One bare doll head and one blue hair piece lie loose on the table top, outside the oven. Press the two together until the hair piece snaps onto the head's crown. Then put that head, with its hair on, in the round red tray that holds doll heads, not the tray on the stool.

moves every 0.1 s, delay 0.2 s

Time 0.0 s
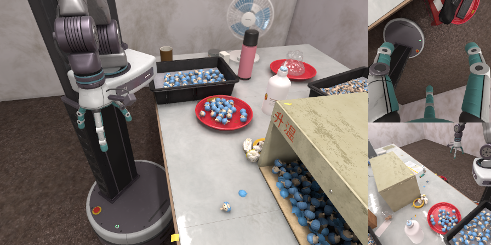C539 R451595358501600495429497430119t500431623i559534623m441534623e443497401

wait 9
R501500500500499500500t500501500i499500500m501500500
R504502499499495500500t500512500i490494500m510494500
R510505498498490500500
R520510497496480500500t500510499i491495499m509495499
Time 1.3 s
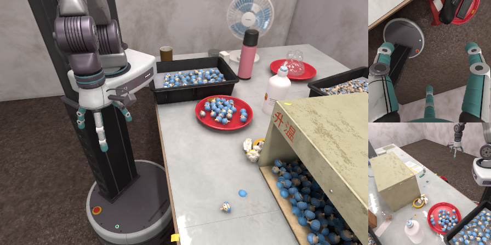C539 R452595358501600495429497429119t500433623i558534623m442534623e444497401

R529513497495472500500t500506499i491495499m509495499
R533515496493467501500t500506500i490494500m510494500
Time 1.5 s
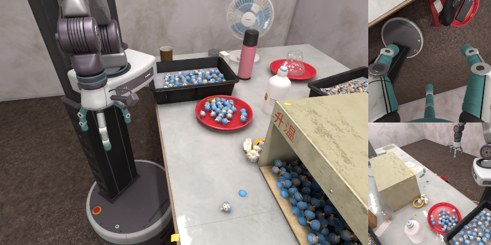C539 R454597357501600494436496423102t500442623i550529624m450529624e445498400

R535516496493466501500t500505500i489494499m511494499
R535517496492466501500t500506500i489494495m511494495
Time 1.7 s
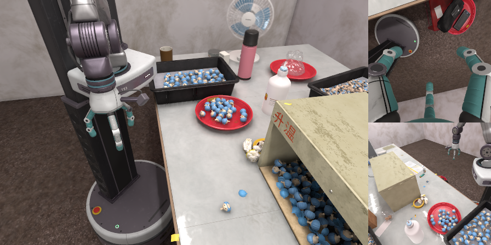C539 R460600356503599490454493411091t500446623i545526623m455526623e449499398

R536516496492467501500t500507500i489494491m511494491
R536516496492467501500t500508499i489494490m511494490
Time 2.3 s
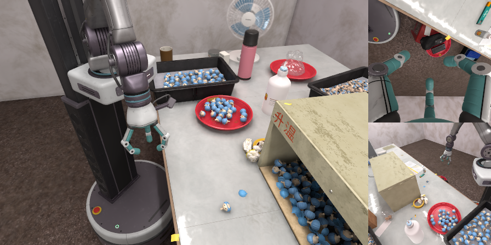C539 R482610353512597479523476406051t500460620i525514612m475514612e461506392

R538517496490468502500t500508497i499499500m501499500
R538517496489469502500t500503502i492495497m508495497
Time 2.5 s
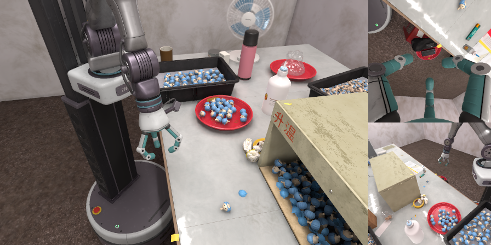C539 R489614352516596475545471416046t500467615i524514611m476514611e466510391

R539517496488469502500t500494503i499499500m501499500
R539518496488469503500t500500498
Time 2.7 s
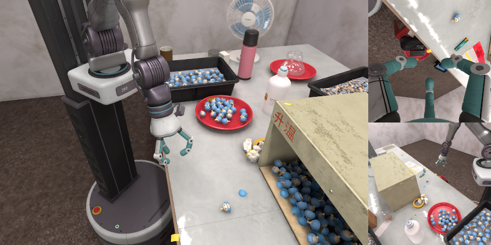C539 R497617351520594473563467430041t500472613i523513611m477513611e470514389

R539518496488469503500t500503496
R539519496487470503500
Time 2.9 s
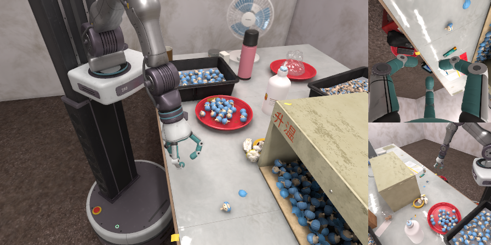C539 R505621350525592470577463448038t500469615i520512610m480512610e475518388

R539520495488471504500t500503499
R538526494491473506500
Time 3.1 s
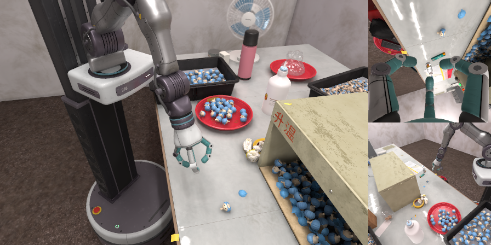C539 R513625349529590468587461470039t500472612i522513611m478513611e480523388

R535532493495476509500
R527536493502483511500
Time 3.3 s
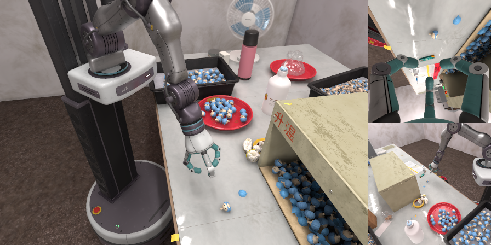C539 R521629348532589467592463491038t500474611i522513611m478513611e484530387

R518535493507491512500
R509526494508497510500
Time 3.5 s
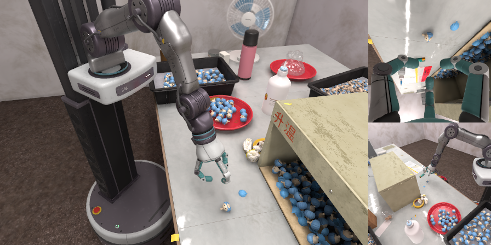C539 R528637346531590470595470507038t500474611i522513611m478513611e488539385

R504516497506499507500
R501506499
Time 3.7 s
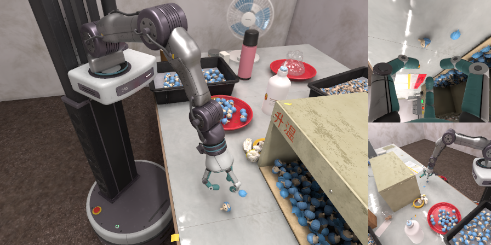C539 R531644345524594477597477510038t500474611i522513611m478513611e491547384

hold
hold
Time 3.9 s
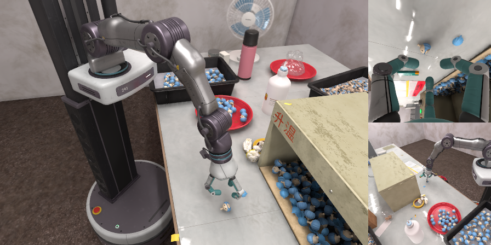C539 R532647345520596481598481510038t500474611i522513611m478513611e491550384

hold
hold
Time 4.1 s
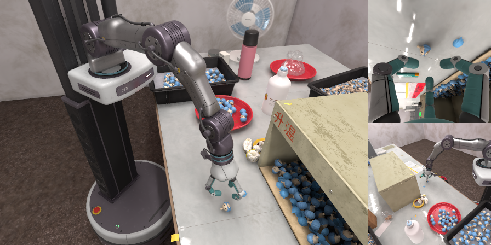C539 R532647345520596481598481510038t500474611i522513611m478513611e491550384

R498500500
R497499500
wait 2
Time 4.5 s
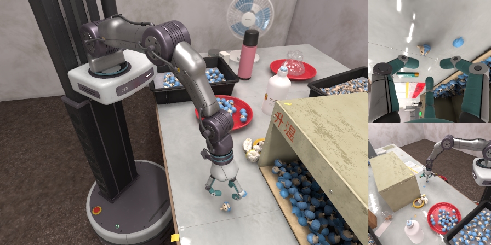C539 R532647345520596481598481510038t500474611i522513611m478513611e491550384

hold
R499504498502500502500
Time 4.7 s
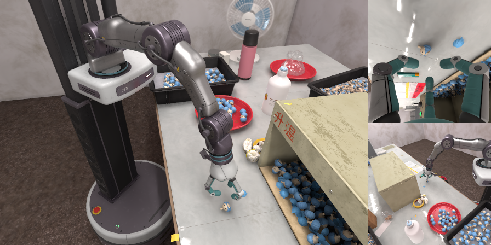C539 R532647345520596481598481510038t500474611i522513611m478513611e491550384

R500509497503500503500
R500518494505500506500
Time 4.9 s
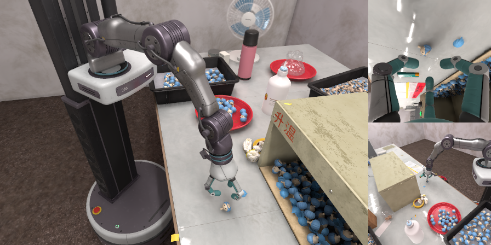C539 R532647345520596481598481510038t500474611i522513611m478513611e491551383

R500525493507500507500
R500527493506501506500
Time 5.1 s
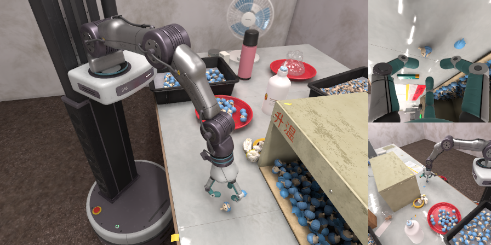C539 R532649344517597484598484509038t500474611i522513611m478513611e491557383

R500524495503501503500
R500517497501500501500
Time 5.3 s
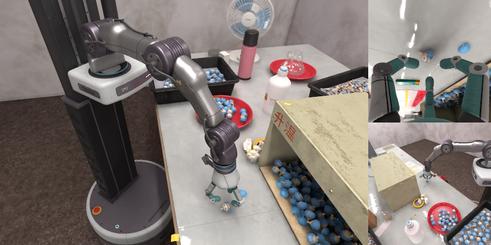C539 R532655343511599489599489508038t500474611i522513611m478513611e491568382

R500510499
R500504500
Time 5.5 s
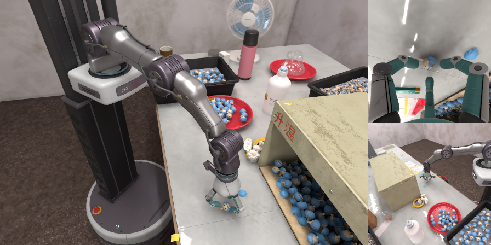C539 R532660342510599491599491507038t500474611i522513611m478513611e490575382

hold
hold
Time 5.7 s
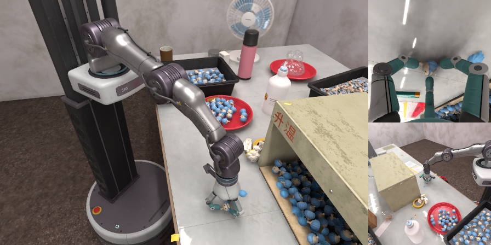C539 R532661342509599491599491508038t500474611i522513611m478513611e490578383

Rt500505500i496498500m504498500
hold
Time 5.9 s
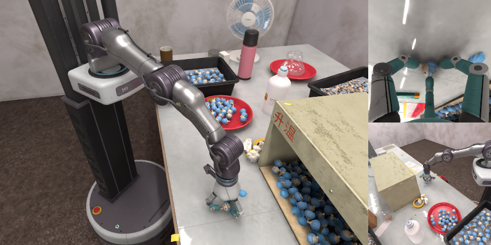C539 R532662342510599491599491508038t500474611i522513611m478513611e490578383

Ri496498500m504498500
Rt500503500i496498500m504498500
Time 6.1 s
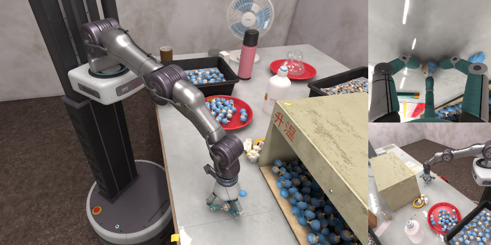C539 R532662342510599491599491508032t500478611i520511611m480511611e490578383

Ri496498500m504498500
Rt500498500i498499500m500500501
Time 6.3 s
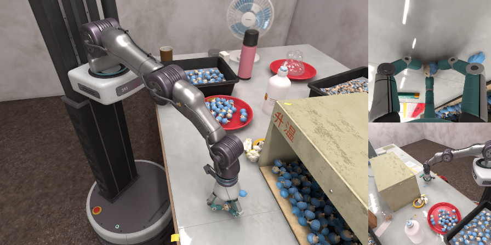C539 R532662342510599491599491508028t500479611i518510611m482510611e490578383

Rt500499499i498499499m502499499
Rt500501499i497498498m504498498
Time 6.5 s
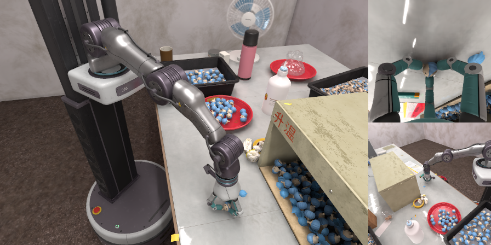C539 R532661342510599491599491508026t500480611i517510611m483510612e490578383

Rt500503498i496497497m505497497
Rt500503499i496498498
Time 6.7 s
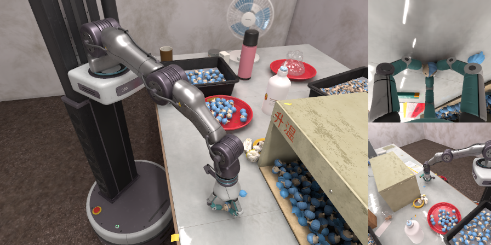C539 R532662342510599491599491508026t500479611i517510611m483510611e490578383

hold
hold
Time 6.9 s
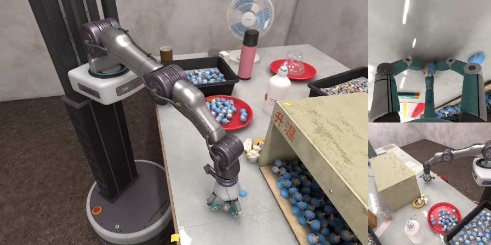C539 R532662342510599491599491508023t500481610i515509609m485509610e490578383

R499494500500496500500
R499487501499490501500
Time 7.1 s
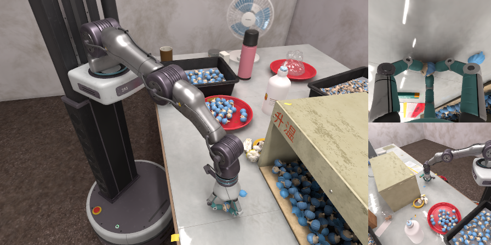C539 R532661342510599491599491508022t500481610i515508609m484509610e490578383

R497481508497480501500
R495478518495472500500
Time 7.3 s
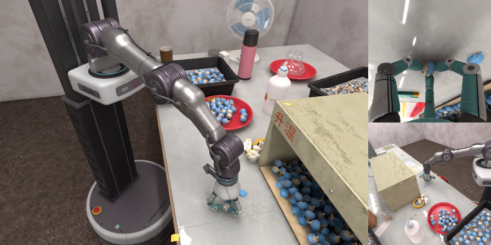C539 R532659342510599491599492514022t500481610i515508610m485509610e491574382

R493480527493468499500
R491487536491465499500
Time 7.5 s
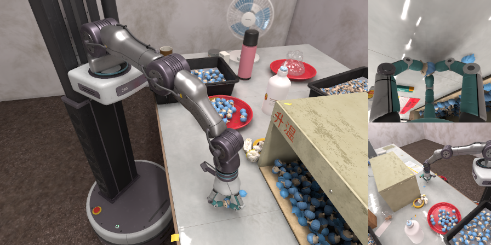C539 R532655345511599489594493533022t500481610i515508610m485509610e492563383

R489493542490464499500
R489495543490463500500i498499500
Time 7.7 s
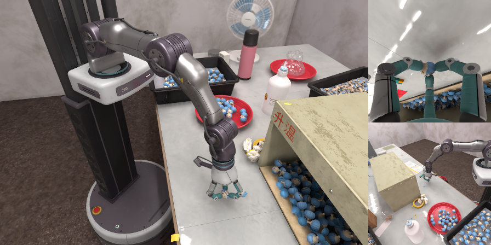C539 R531652352516598486583494555022t500481610i515508610m485509610e493553385

R490497542492463503500
R491500542495463506500
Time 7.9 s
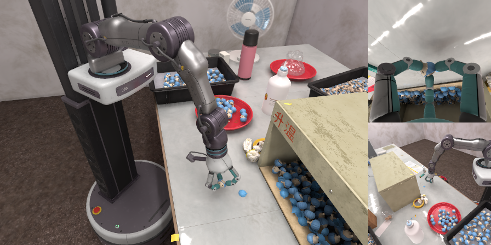C539 R529651360520597484566499575022t500481610i515508610m485509610e494546388

R491503542497463509500
R491505541499463511500
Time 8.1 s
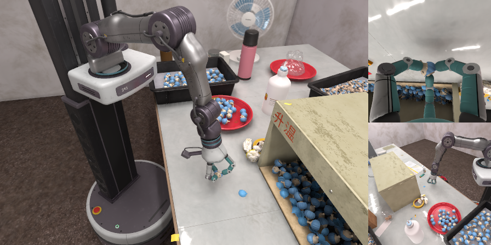C539 R527651368521597485545504589022t500481610i515508610m484509610e495543392

R492507539501462512500
R493510537501462512500
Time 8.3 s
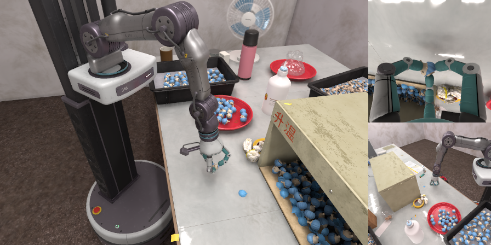C539 R525652377517598489519508598022t500481610i515508610m484509610e497542395

R495515529501465509500m503498499
R497519518500471506500
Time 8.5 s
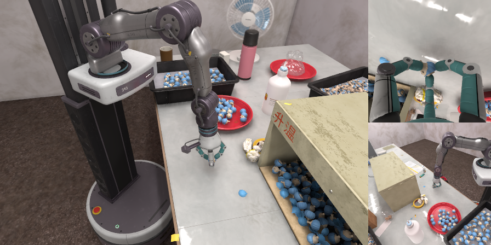C539 R524654385511599494492507599022t500481610i515508610m484509610e499543399

R498518508500479504500
R498513502500487502500i498499499
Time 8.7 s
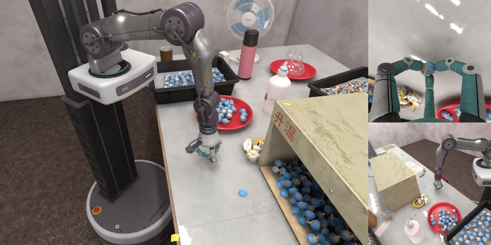C539 R523658389508600496470506595022t500481610i515508610m485509611e501546401

R499507500500494500500i499499499m501499499
Rt500499500i501500500m499500500
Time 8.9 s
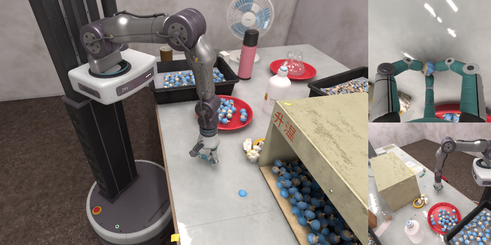C539 R523661390506600497460505592022t500481610i515508610m485509611e502549401

R499500500t500497500i502501500m498501500
R499500500500500500500t500496500i504502500m496502500
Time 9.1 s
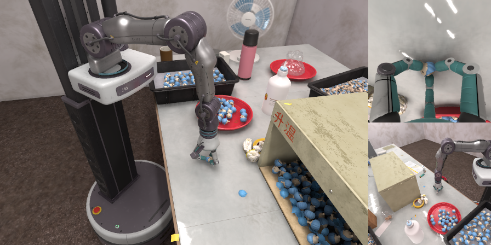C539 R523661389506600497459506591023t500481610i515508610m484509611e502550401

hold
Ri503502501m497502500
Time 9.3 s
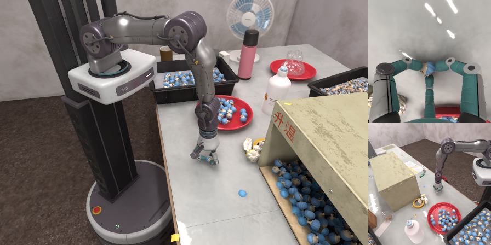C539 R523662390506600497459506591027t500478610i516509610m483510611e502550401

Ri503501501
Rt500500501
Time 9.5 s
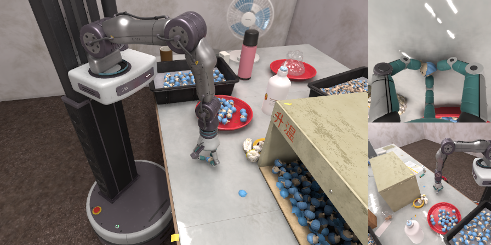C539 R523662390506600497459506591032t500477610i519511611m480511611e502550401

Rt500500501
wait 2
R498499498
R498499496500501500500
R497498496
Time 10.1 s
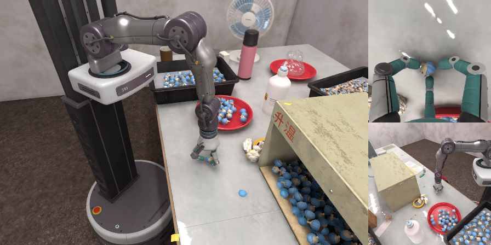C539 R523662390506600497459506591033t500477611i520511611m480512611e502550400

R496496496500501500500
R496495497500501500500
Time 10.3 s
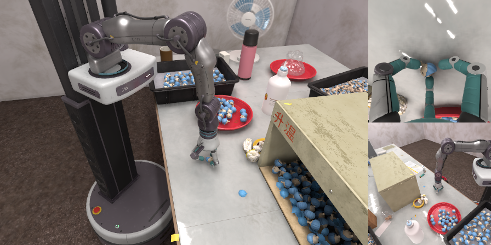C539 R523662389506600497459506591033t500477611i520511611m480512611e502550400

R496495497500502500500
R496496497
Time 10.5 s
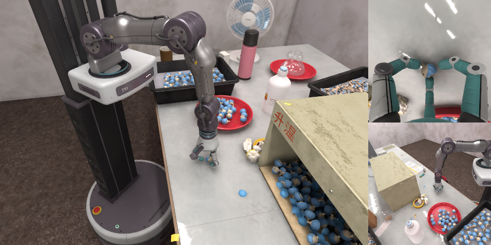C539 R522661388506600497460506591033t500477611i520511611m480512611e501549399

R495496497500501500500
R495496497500501500500
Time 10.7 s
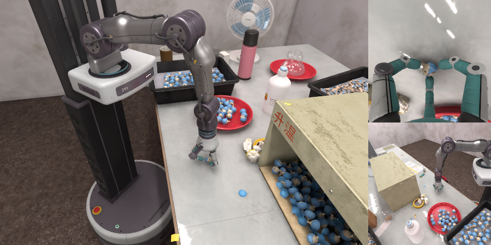C539 R522660387506600497461506592033t500477611i520511611m480512611e501548399

R496495497
R497494498500501500500
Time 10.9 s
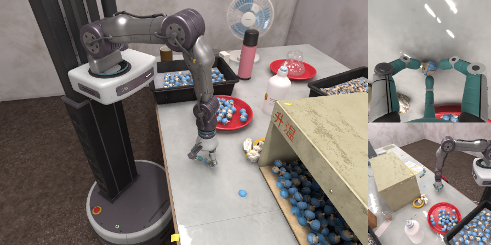C539 R521659387506600497462505592033t500477611i520511611m480512611e501547398

R498494499
R499496499
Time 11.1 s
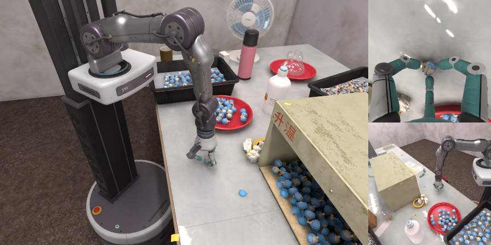C539 R520658386506600497462506592033t500477611i520511611m480512611e500546398

R499498500
hold
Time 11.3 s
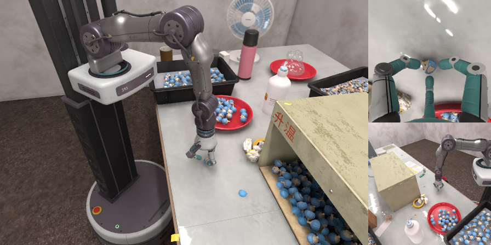C539 R520657386506600497463505593033t500477611i520511611m480512611e500545398

hold
hold
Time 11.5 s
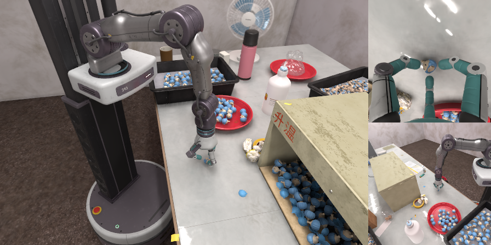C539 R520657386506600497463505593033t500477611i520511611m480512611e500545398

R499492499
R499484499500503499500
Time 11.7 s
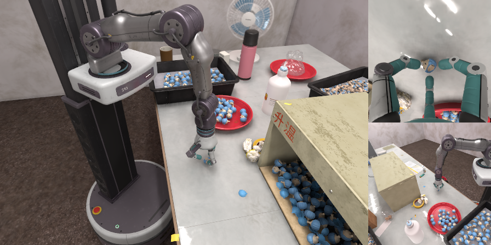C539 R520657386506600497463505593033t500477611i520511611m480512611e500545398

R502478496499514496500
R504478493500526494500t500505500i495497500m505497500
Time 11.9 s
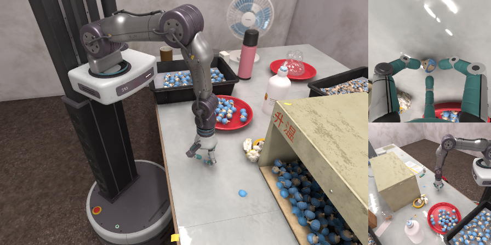C539 R520655386506600497463505593033t500477611i520511611m480512611e499542399

R506483490500533492500i491495500m509495500
R507489490501535491500t500505500i496498500m504498500
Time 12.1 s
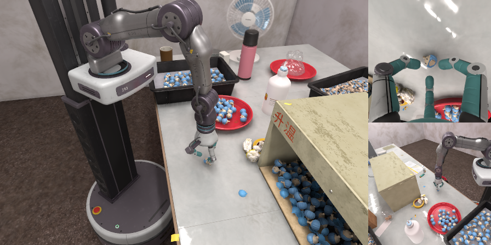C539 R521651385509599495475507597032t500477611i520511611m480512611e498538399

R507494490502536490500t500503500i496498500m505497500
R507496490502536490500t500503500i497498500
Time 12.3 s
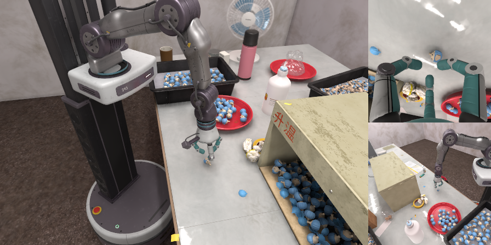C539 R523648383513599492499508600022t500481611i515508611m485509611e497537399

R507497489503535489500t500503500
R507497489504535489500i499500500m501500500
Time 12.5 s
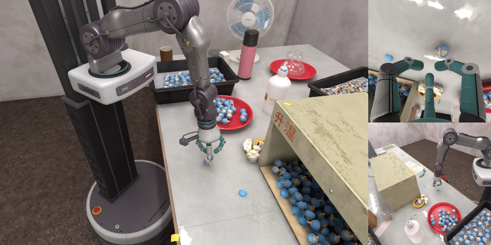C539 R524647381517598490525506597019t500483611i514508611m487508611e497536398

R507498490505535489500t500502499i497498498m504498498
R507499490505535488500t500502500i499500500m501500500
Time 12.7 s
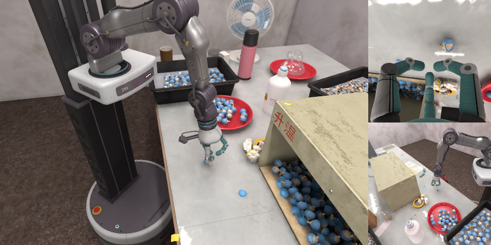C539 R526646379522597487548501588015t500485611i512507611m488507611e496536398

R507500489506534488500t500502499i497498499m503498499
R507500489507534489500t500501500i501500501m499501501
